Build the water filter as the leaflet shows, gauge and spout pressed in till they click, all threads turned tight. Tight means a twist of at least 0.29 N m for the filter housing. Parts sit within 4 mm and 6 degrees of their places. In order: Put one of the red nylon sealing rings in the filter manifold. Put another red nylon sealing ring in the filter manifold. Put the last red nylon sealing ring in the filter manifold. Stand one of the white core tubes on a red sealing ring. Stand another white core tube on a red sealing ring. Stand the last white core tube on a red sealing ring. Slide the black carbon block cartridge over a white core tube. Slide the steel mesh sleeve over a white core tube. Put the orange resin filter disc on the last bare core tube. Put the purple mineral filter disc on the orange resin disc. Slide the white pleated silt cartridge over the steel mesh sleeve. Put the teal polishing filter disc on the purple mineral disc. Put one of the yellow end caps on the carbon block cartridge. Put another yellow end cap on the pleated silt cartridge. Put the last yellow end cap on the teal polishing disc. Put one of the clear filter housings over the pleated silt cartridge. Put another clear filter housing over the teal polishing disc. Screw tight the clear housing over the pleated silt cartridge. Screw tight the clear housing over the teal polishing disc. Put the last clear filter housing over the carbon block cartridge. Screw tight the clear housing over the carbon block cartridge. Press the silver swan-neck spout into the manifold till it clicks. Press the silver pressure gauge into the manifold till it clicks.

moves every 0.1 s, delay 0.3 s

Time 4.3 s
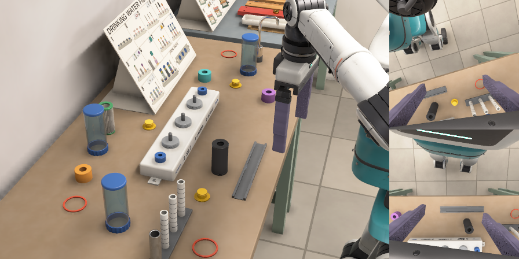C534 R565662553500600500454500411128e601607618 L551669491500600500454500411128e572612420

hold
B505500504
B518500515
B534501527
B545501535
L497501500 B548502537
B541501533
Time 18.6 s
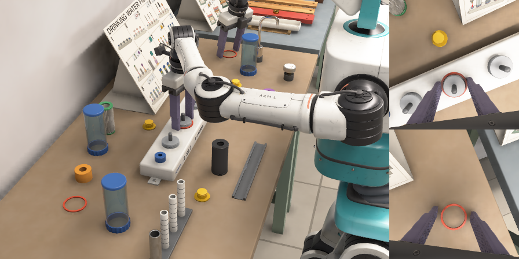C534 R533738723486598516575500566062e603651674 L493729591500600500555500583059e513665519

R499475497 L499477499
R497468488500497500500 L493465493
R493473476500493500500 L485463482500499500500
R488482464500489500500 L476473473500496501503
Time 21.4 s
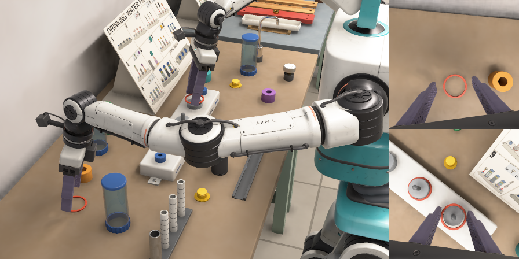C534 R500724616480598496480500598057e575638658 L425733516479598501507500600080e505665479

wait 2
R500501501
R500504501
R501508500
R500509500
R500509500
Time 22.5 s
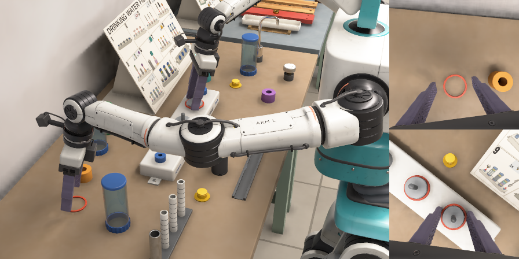C534 R500728616480598496480500598057e574640658 L425733516479598501507500600080e505665479

L500507500
L500514500
L501513500
L501508500
L500504500
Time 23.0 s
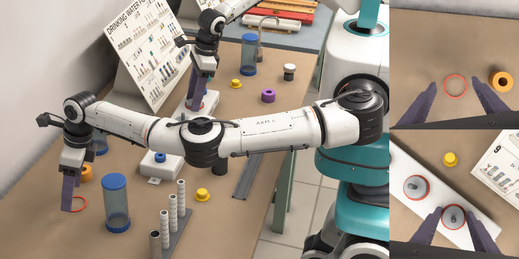C534 R500728616480598496480500598057e574640658 L425734516479598501507500600080e505665479

hold
hold
R500500500500500500513 L500500500500500500474
hold
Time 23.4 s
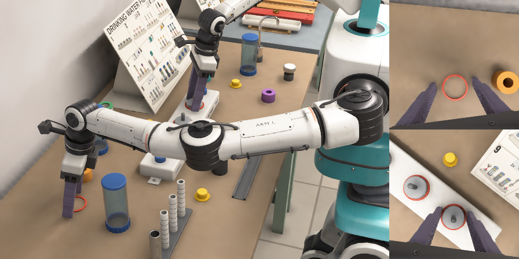C534 R500728616480598496480500598057e574640658 L426738516479598501506500600080e506667479

hold
hold
hold
hold
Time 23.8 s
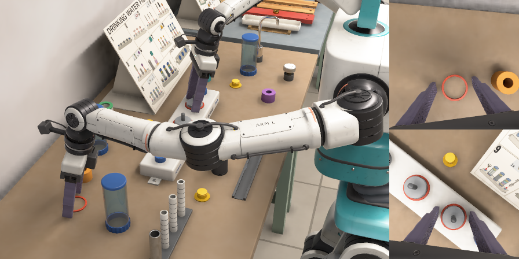C534 R500729616480598496480500598070e574640658 L426739516479598501507500600076e506667479

R500498500 L500497500
R501486500 L501485501500499500495
R504472502 L504472504500500500500
R514465509e519482509 L512469510500504500500
R525467515 L520474517500508500500
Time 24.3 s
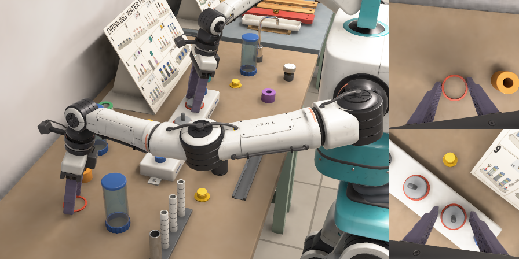C534 R500728616480598496480500598070e574640658 L426738516479598501507500600058e506667479

R533474521 L528481525500511499500
R538480524500500500497 L534486531500514499500
R540482525 L538489534500515499500
R540483524 L539490534500515499500
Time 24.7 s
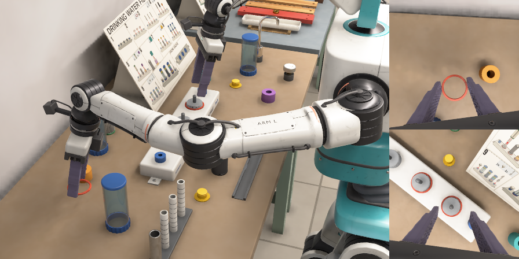C534 R506715620479598496480500598070e582634662 L430726520479598502512500599057e505663474

R539483524 L538490535500515499500
R540484525 L538490535500515499500
R540490525 L538490535500515499500
R537497523 L538489534500515499500
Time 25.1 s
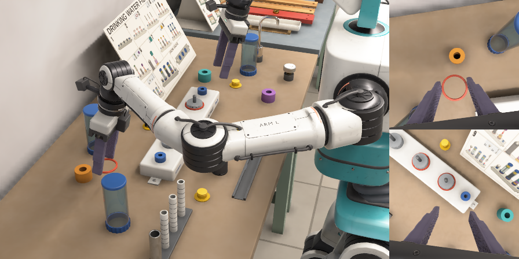C534 R524706630478598496480500598067e603634671 L446720534480598507533501594057e506662471

R525510516 L538489534500515499500
R511520508 L538490534501515499500
R503517502 L535492531500515500500
L531496528500514500500
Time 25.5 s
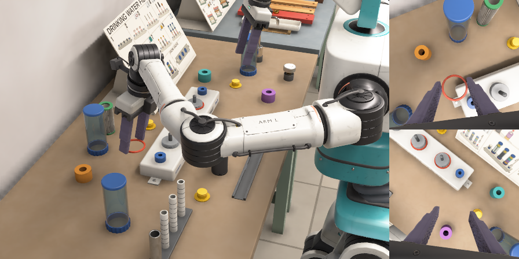C534 R541702640478598496480500598067e623641675 L463716549482598511554501584057e505661474

L526510523500510499500
L519525517500505499500
L510530509
L503524503501501500500
